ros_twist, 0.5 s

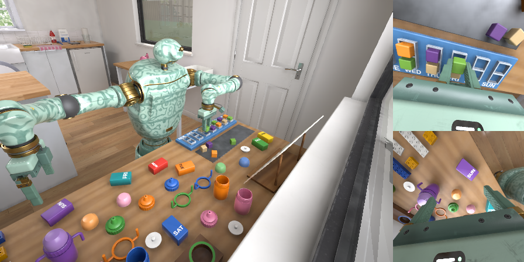R 416 -709 983, 1 1 -100, -87 49 0, 110. L 433 42 868, 1 1 -100, -3 -100 -1, 27. Base. Camera 992 -730 1411, -54 66 -51, 76 65 4

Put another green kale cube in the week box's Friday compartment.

right_twist: {linear: {x: 0.000, y: 0.000, z: 0.000}, angular: {x: 0.00, y: 0.00, z: 0.00}}
right_gripper: {position: 0.110}
left_twist: {linear: {x: 0.001, y: 0.000, z: -0.042}, angular: {x: 0.00, y: 0.01, z: 0.00}}
left_gripper: {position: 0.044}
cmd_vel: {linear: {x: 0.000, y: 0.000}, angular: {z: 0.000}}
